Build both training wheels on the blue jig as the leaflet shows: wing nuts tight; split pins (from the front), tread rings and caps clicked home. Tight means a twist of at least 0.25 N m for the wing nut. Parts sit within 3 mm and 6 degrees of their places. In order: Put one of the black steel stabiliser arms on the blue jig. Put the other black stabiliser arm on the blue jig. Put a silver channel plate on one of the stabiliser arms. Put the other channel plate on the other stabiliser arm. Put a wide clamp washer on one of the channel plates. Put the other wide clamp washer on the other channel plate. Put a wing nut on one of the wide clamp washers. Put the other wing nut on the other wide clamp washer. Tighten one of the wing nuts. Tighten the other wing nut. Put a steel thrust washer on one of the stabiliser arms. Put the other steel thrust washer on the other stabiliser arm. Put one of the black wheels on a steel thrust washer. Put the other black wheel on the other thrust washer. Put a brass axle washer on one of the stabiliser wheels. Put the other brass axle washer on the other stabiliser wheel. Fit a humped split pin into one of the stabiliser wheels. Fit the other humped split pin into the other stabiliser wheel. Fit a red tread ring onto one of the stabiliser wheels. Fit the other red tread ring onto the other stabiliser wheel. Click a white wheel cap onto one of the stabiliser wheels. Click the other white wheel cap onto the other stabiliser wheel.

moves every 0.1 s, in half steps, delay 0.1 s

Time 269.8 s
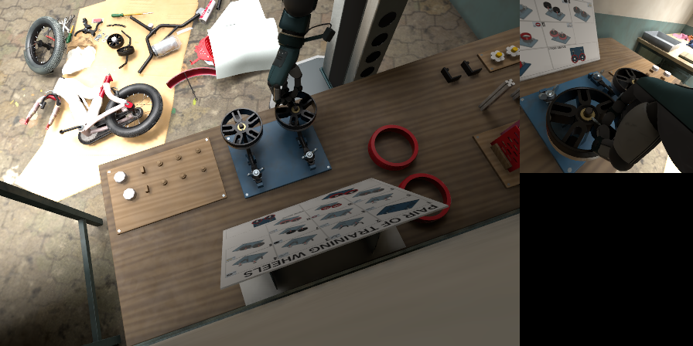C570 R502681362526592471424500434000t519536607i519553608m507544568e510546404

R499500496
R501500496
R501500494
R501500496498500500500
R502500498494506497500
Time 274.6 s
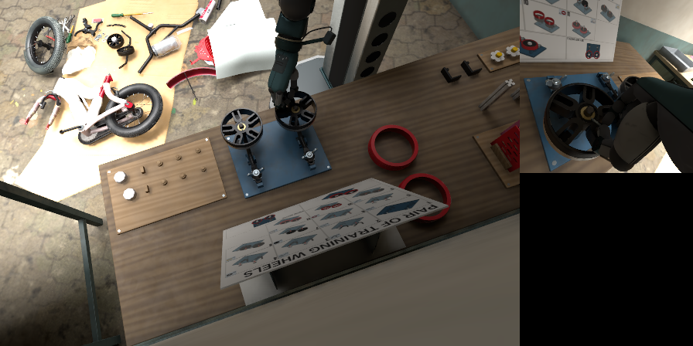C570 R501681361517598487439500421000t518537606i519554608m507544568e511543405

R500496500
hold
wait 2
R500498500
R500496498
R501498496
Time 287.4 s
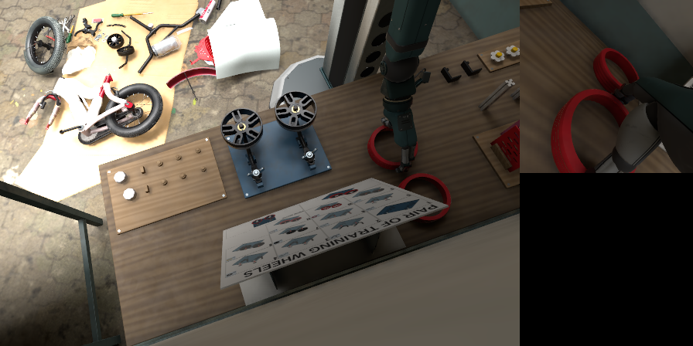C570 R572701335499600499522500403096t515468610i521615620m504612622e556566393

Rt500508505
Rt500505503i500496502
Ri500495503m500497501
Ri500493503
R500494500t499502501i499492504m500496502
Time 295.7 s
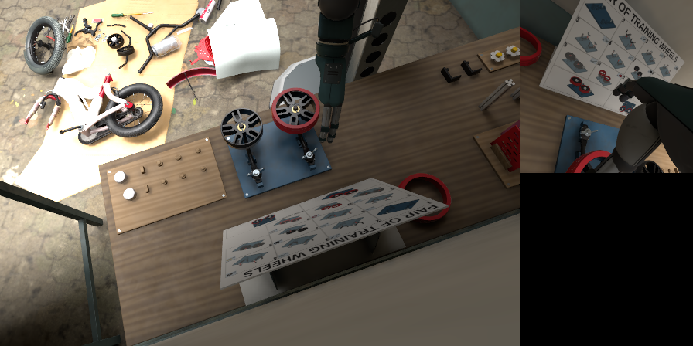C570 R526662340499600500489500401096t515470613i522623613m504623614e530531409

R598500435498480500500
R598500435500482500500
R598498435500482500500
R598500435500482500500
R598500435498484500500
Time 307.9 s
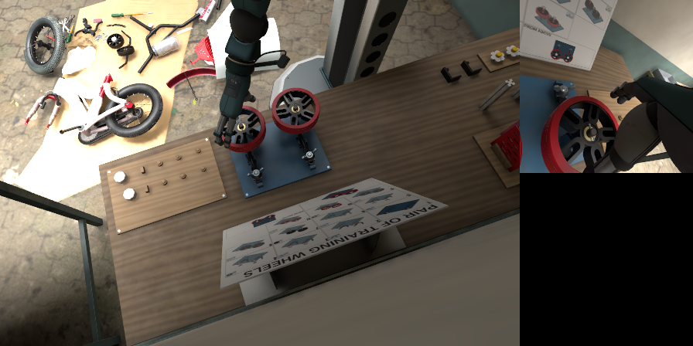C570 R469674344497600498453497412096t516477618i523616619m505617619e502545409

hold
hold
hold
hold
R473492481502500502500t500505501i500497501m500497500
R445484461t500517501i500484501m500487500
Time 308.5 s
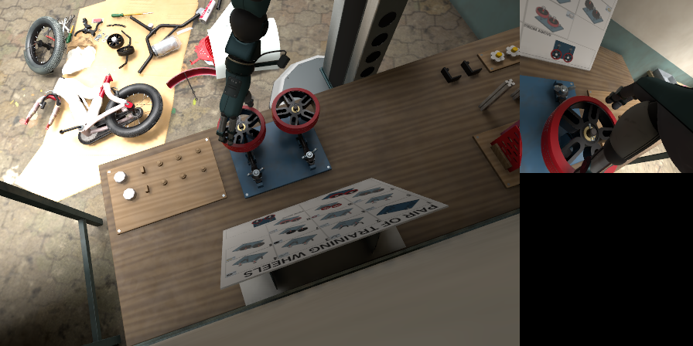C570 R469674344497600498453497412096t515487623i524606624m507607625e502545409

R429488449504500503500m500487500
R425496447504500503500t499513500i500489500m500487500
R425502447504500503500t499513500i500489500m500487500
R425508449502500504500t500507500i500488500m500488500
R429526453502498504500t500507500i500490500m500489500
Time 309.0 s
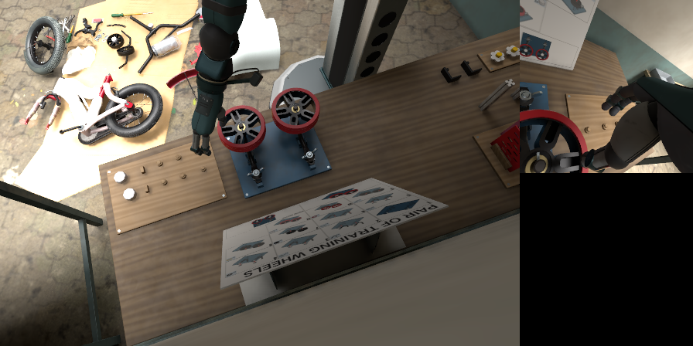C570 R452672332495600502453499412065t515508624i524587626m507588625e496553408

R438546460502498504500t500504500m500495500
R460568473m500497500
R478576485t500502500i500498500
R491554495498500502500t501510499i500494499m500494499
Rt500503500i500499500m500498500
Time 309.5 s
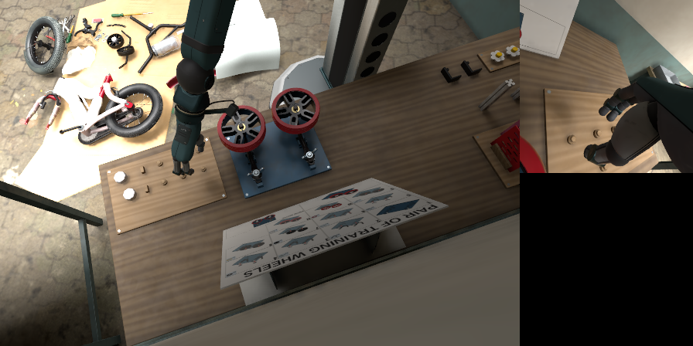C570 R439685323493600505454501411047t515515624i523577626m507578625e491576404

Rt500499500i500502500m500501500
hold
Ri500502500
B508500500
B521500500
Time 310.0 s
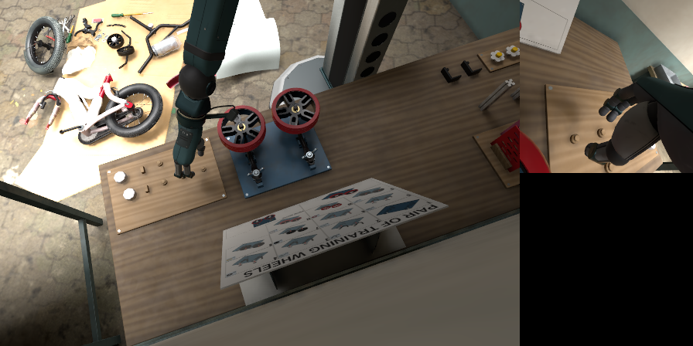C570 R439688323492600504454500411045t515517624i524577625m507577625e491578404

B536500500
B547500500
B556500500
B561500501
B562500501
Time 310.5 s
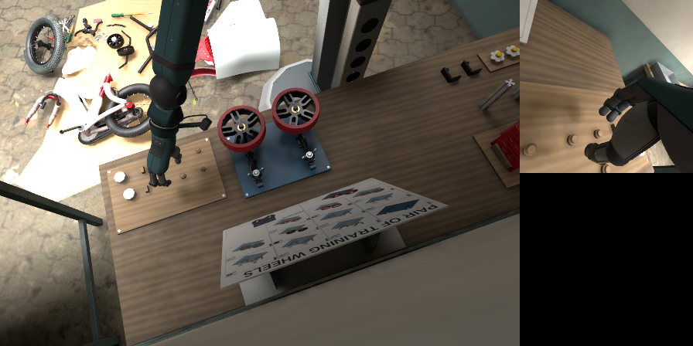C570 R420688317492600504454500411046t515517624i524577625m507578625e472578398

B557500500
B549500500
B538500500
B524500500
hold
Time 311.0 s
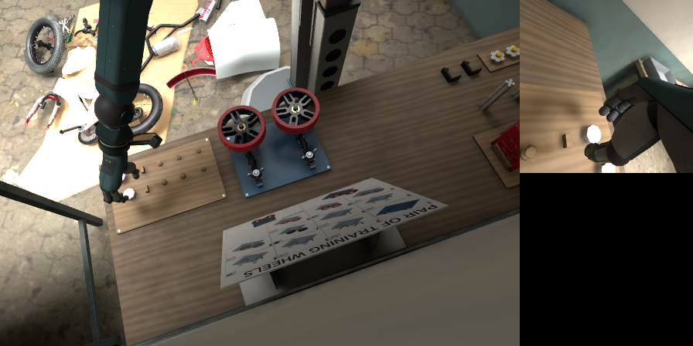C570 R394688307492600504454500411046t515517624i524577625m507578625e447578389

hold
hold
hold
hold
hold
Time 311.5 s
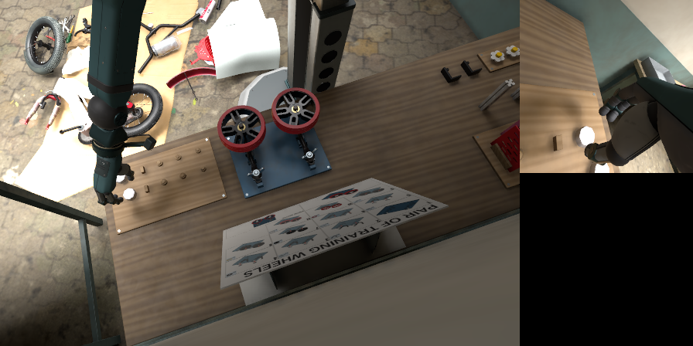C570 R393688307492600504454500411046t515517624i524577625m507578625e444578388

hold
R494530499
R485560496
R488564498500502500500
R496546499
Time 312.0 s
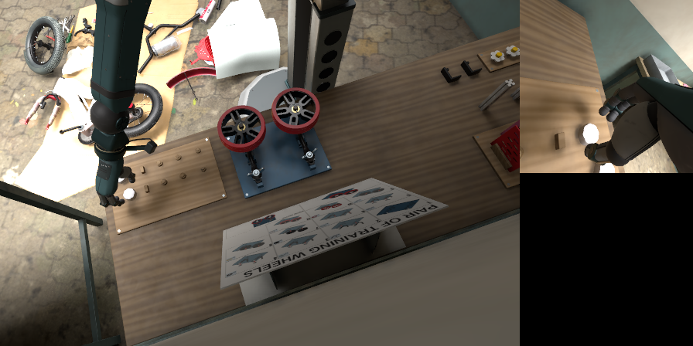C570 R391694307492600504454500411046t515517624i524577625m507578625e444585388

R500524502
hold
hold
Rt500505500i500495500m500496500
hold
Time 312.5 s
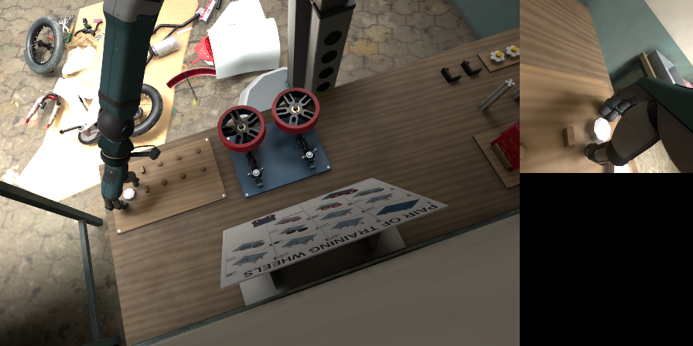C570 R390700307492600504453500412046t515517624i524577625m507578625e444592388

Rt500505500i500495500m500496500
Rt500504500i500495500m500496500
Rt500503500i500495500m500496500
Rt500503500i500495500m500496500
Rt500504500i500495500m500496500
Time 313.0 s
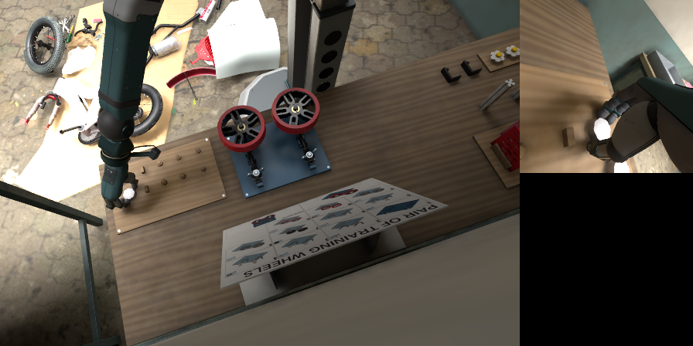C570 R391700307492600504453500412032t515523624i524569625m507571625e444592388

Rt500499500i500501500m500496500
Rt500501500i500499500m500501500
R500500500t500506499i500496499m500499500
Rt501511498i499494499m500497499
Rt501508498i499496499
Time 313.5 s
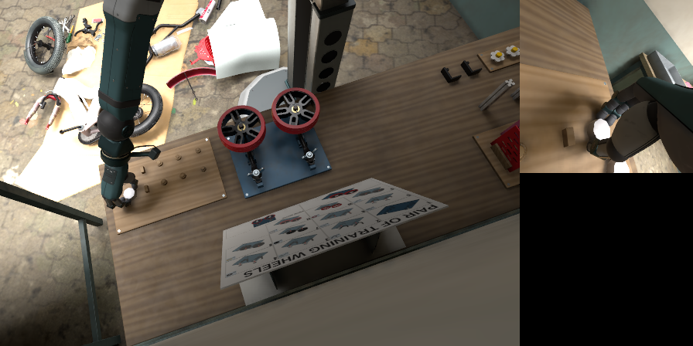C570 R391700307492600504453500412030t515523624i524567626m507569625e444592388

Rt501508499i499495499m500496499
Rt501509499i500494499
Rt501509498
Rt501510498
hold
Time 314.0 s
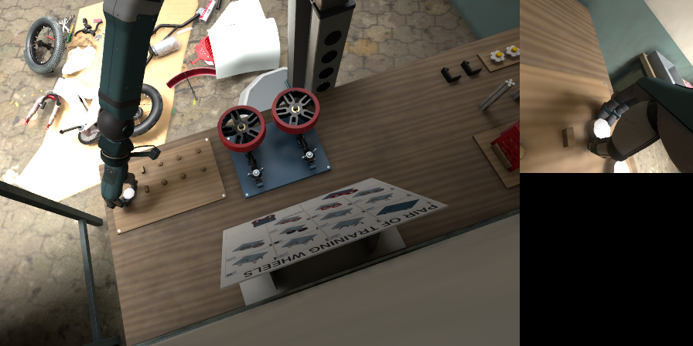C570 R390700306492600504453500412028t515525625i524566626m507568625e444592388

R500492500
R502456502
R506418503
R519398508500498500500m499495498
R536400516500496500500t502511497i498493498
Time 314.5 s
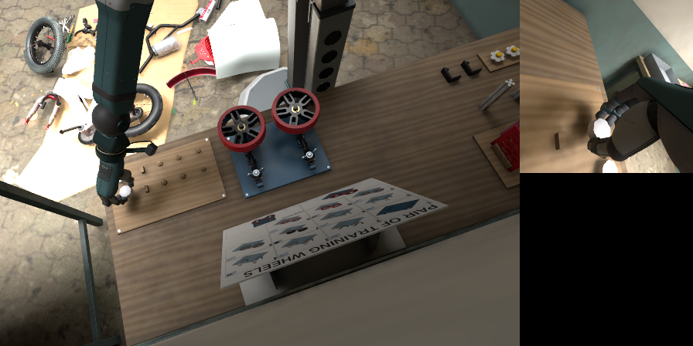C570 R391691307492600504453499412028t515525624i525566626m507568625e444582388

R556414525502494500500t502513497m500494498
R573434533502492500500
R587456537502490500500t501513497
R596474542502490498500i499492498
R600488544502490498500
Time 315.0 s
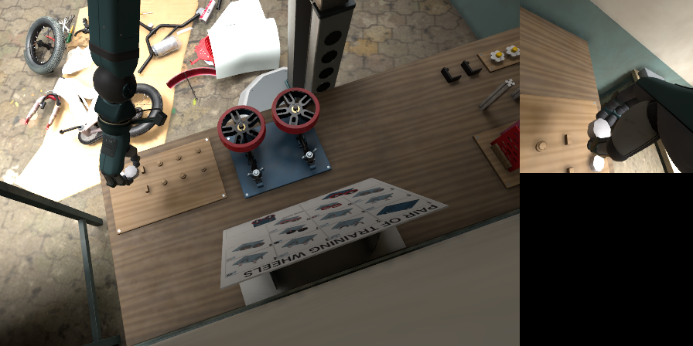C570 R406672313491600503459499409027t515525624i524566626m507568625e451555391

R600498544502488498500
R602502543502486500500
R602502543502486500500
R600500544502486498500
R600500542500486498500
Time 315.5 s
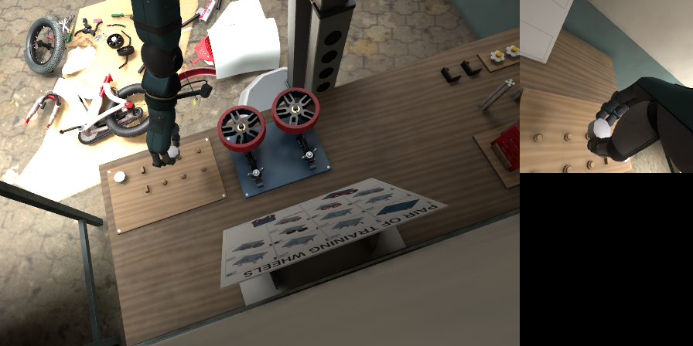C570 R432670324491600502469499405027t515525624i524566626m507568625e461542392

R602500541500484500500
R602500541500482500500
R602500543502482500500
R602500543502482498500
R602502543502480498500
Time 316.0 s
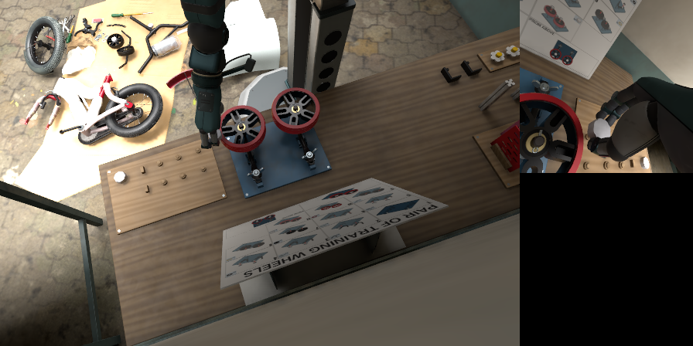C570 R458670335490600501483499401027t515525624i524566626m507568625e472535393

R602502541500480500500
R602502543500478500500
R602500543500476500500
R602500543502476500500
R602502543502476498500
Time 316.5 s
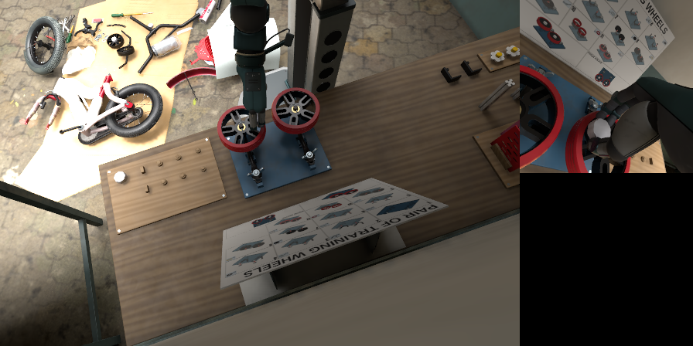C570 R483670347490600499503499400027t515525624i524566626m507568625e485531393

R598508542500476498500
R589514537500478498500
R557512523502486500500
R523506509502494500500
R506500501
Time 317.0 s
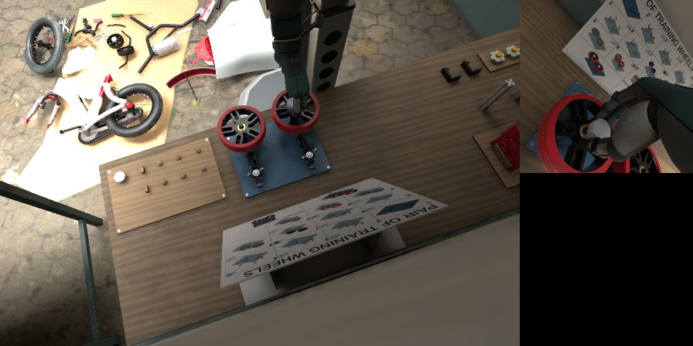C570 R505673356491600498522500402027t515525624i524566626m507568625e499532392

hold
hold
hold
hold
R502500500
hold
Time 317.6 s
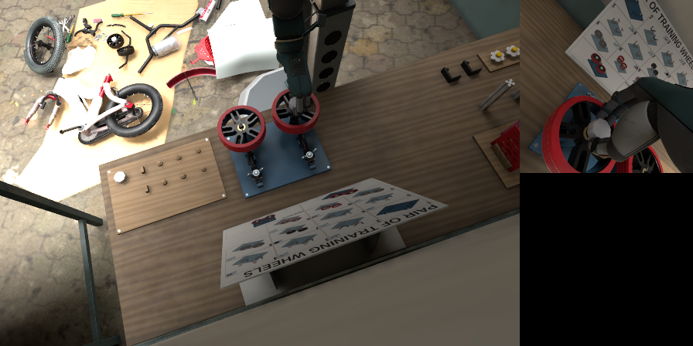C570 R506673356491600498522500402027t515525624i524566626m507568625e499532392

hold
hold
R500504500
R500510500
R500514500
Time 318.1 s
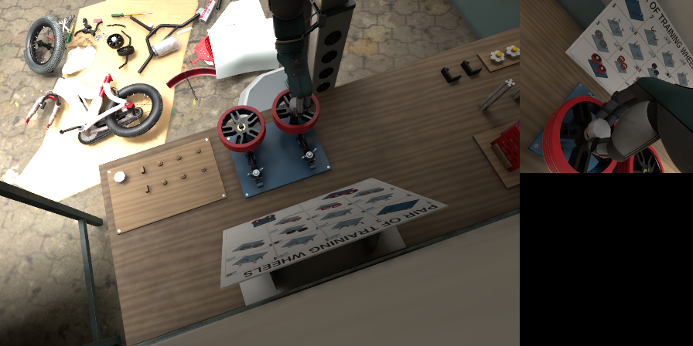C570 R506673356492600498522500403027t515525624i524566626m507568625e499532392

R500514500
R500512500
R500510500t501510498i499494498m500496499
Rt500503500i500498500m500499500
Rt500499500i500501500m500501500
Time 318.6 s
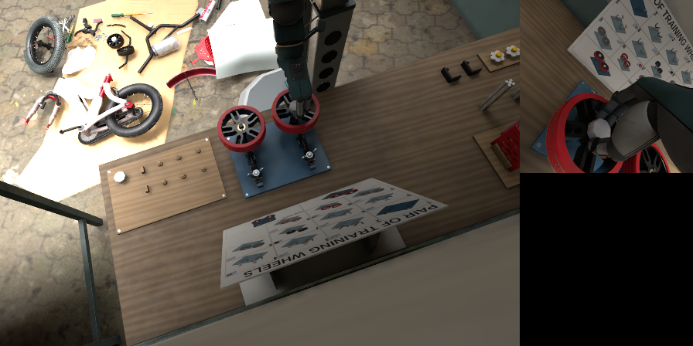C570 R506676356491600498522500403027t515525624i524566626m507568625e500535390

Rt500497500i500503500m500503500
R500500502t500496500i500505500m500504500
hold
Rt500499500i500504500
hold
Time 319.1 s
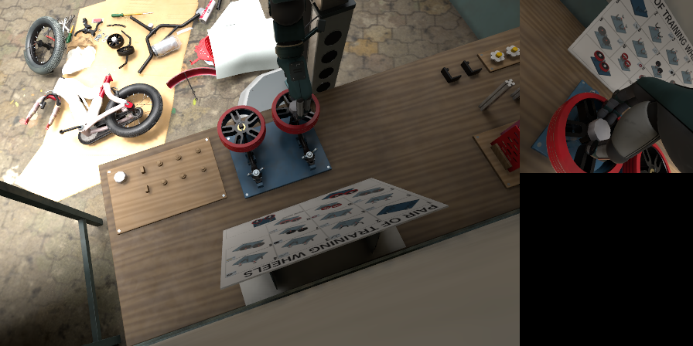C570 R506676356492600498522500403037t515520625i524571626m507572625e500536389

R500498500
R498492498501510492500
R496484499502522486500
R496480497502526482500
R496480497502526484500
R496488499501516490500
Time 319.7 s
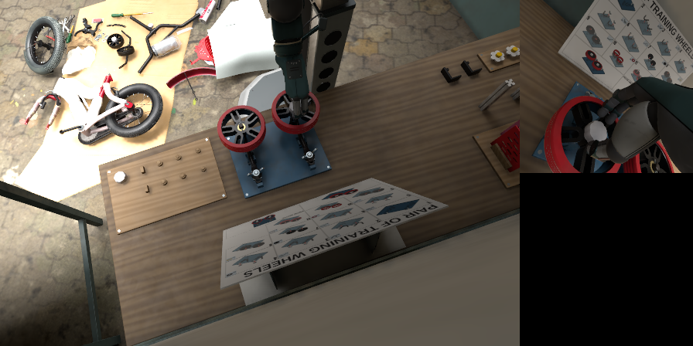C570 R506674355500600499510500401038t515520625i524573626m507572625e499533391

R498496500501506496500
hold
R500498500500500500500t500506500i500493500m500495500
hold
Rt500506500i500493500m500495500
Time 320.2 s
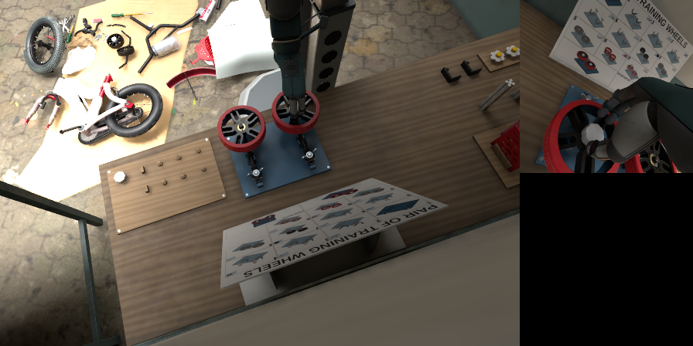C570 R506672355505600500503500400035t515522625i524572626m507571625e498532392

Rt500505500i500493500m500495500
Rt500505500i500493500m500495500
Rt500505500i500493500m500495500
Rt500505500i500493499m500495500
Rt500505500i500493499m500495500
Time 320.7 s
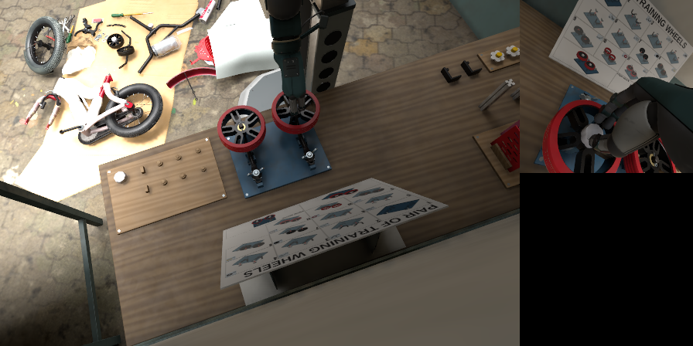C570 R505672355504600500503500400016t515531625i524560626m507563625e498532392

Rt500505500i499494500m500495500
Rt500505500i499495500m500495500
Rt500505500m500495500
Rt500505500m500495500
Rt500503500m500499500
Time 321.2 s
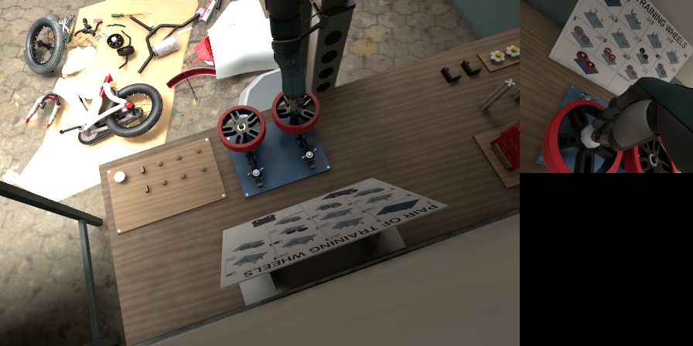C570 R505672355504600500503500400000t515538625i523551626m507555626e498532392

Rt500506498i500497499m499497499
Rt501510496i499495498m499496497
Rt501513495i498493498m499494497
Rt500504498i499497499m500498499
Rt500501499i499498499m501500500
hold
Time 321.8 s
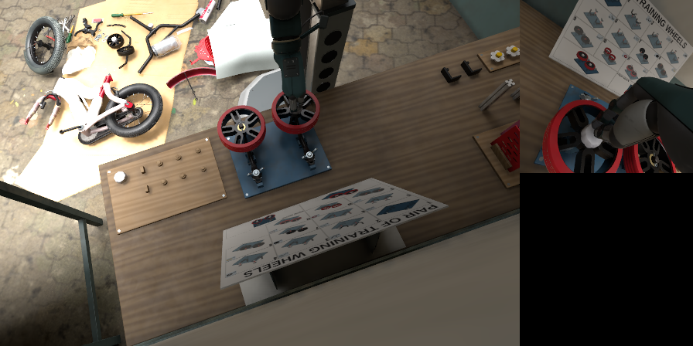C570 R505672355504600500503500400000t515543624i524550626m506551624e498532392

Rt501504499
R498500502
Rt501504499i501501500
Rm499499500
R500500500i501502500
hold
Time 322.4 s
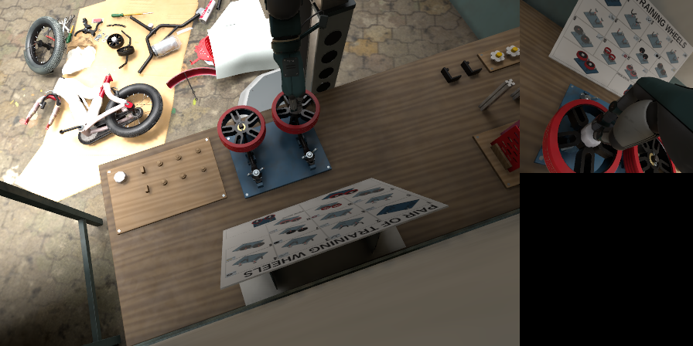C570 R505672355504600500503500400000t514540624i523547625m506551624e498532392

R500502500
R500506500
R500508500
R500508502
R500508500t501508497i500500499m500498499
R501508496t501512496i499498499m500496498
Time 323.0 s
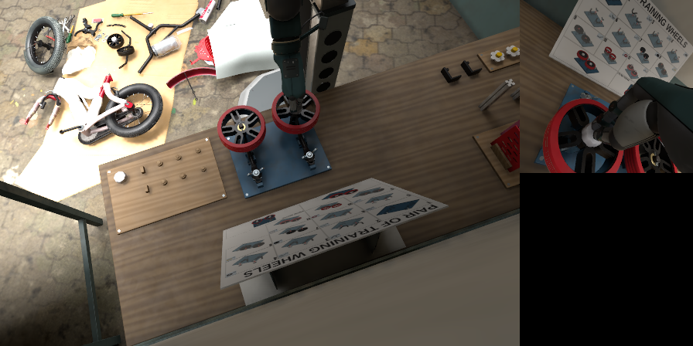C570 R505673355504600500503500400000t514541624i523548625m506551624e498533391

Rt501512496
R498504496i499498498
R496504499t502512495
R494504499500502500500
R496506499
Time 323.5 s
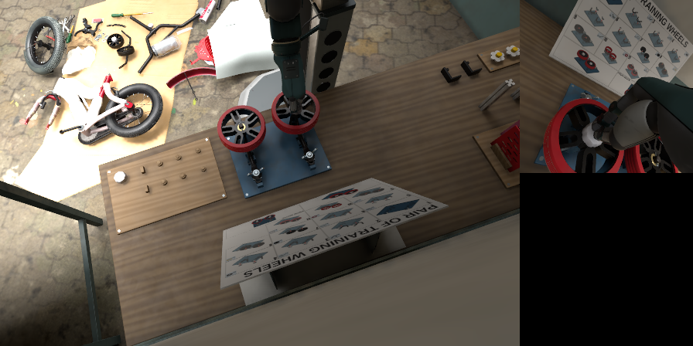C570 R505673355504600500503500400000t514541624i523547624m506549624e498533391

R500506498t502513496i499497498
R502506500
R502510502
R500514502
R500518502
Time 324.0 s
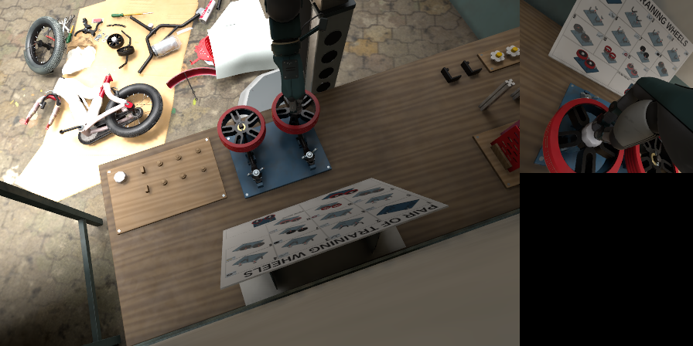C570 R505673355505600500502500400000t514542624i523547624m506550624e498533391

R500520502500500500500
hold
R500514502
R500500502
R500494502
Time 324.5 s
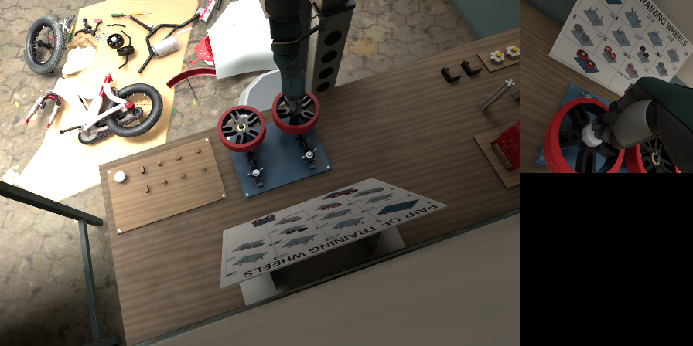C570 R505674355505600500502500400000t514543624i523547624m506550624e498533391

R500494500
hold
hold
hold
Rt503509497i500501500m500498499
